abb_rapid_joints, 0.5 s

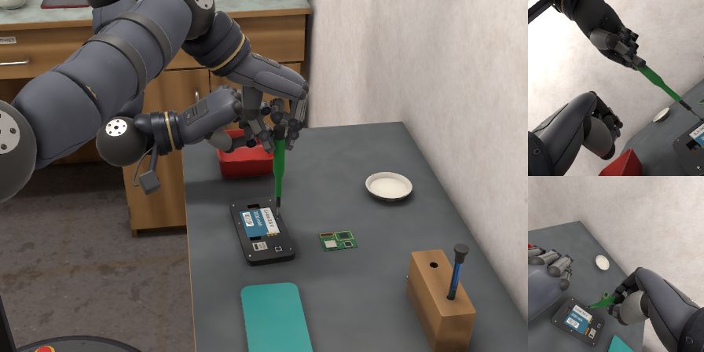R joints 32 32 -65 114 9 -76 47, 472 -82 1018, 9 -13 -99, 94 34 4, 2, tips 17 35 124, 16 59 125, 6 45 63, -10 43 56, -22 42 50. L joints 18 9 -86 73 -75 -95 104, 455 31 963, 82 31 -49, -51 -1 -86, 0, tips 21 -44 80, 18 -48 125, 6 -43 74, -10 -40 67, -22 -39 60. Torso joints 921. Base. Camera 509 -868 1489, -6 83 -56, 100 7 -1
T_ROB_R: MoveAbsJ [32.3,32.5,-64.6,114.3,8.9,-76.4,46.9], vmax, fine, tool0;
T_ROB_R: g_MoveTo 2.1;
T_ROB_R: Set_thumb [16.6,35.1,123.8];
T_ROB_R: Set_index [15.7,59.3,125.2];
T_ROB_R: Set_middle [6.4,45.0,62.9];
T_ROB_R: Set_ring [-10.3,43.0,55.9];
T_ROB_R: Set_little [-22.1,42.1,50.4];
T_ROB_L: MoveAbsJ [18.2,8.6,-86.4,73.1,-75.2,-95.4,104.0], vmax, fine, tool0;
T_ROB_L: g_MoveTo 0.0;
T_ROB_L: Set_thumb [20.9,-44.3,80.4];
T_ROB_L: Set_index [17.6,-47.9,124.6];
T_ROB_L: Set_middle [6.0,-43.4,74.3];
T_ROB_L: Set_ring [-10.1,-39.8,66.6];
T_ROB_L: Set_little [-22.3,-38.7,59.9];
Set_torso [921.0];
Set_base [0.0,0.0,0.0];

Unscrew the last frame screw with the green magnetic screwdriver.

T_ROB_R: MoveAbsJ [34.6,35.7,-66.6,114.0,14.4,-69.5,40.7], vmax, fine, tool0;
T_ROB_R: g_MoveTo 0.0;
T_ROB_R: Set_thumb [16.4,54.3,116.7];
T_ROB_R: Set_index [19.3,38.3,116.5];
T_ROB_R: Set_middle [6.3,45.1,63.0];
T_ROB_R: Set_ring [-10.6,42.4,55.6];
T_ROB_R: Set_little [-21.7,42.2,50.4];
T_ROB_L: MoveAbsJ [18.3,8.7,-86.3,73.3,-75.1,-95.3,103.8], vmax, fine, tool0;
T_ROB_L: Set_thumb [21.0,-44.0,79.8];
T_ROB_L: Set_index [17.2,-47.6,124.3];
T_ROB_L: Set_middle [6.0,-43.2,74.8];
T_ROB_L: Set_ring [-10.1,-39.9,66.5];
T_ROB_L: Set_little [-22.1,-38.9,60.0];
Set_torso [919.6];
Set_base [0.2,-0.1,0.0];
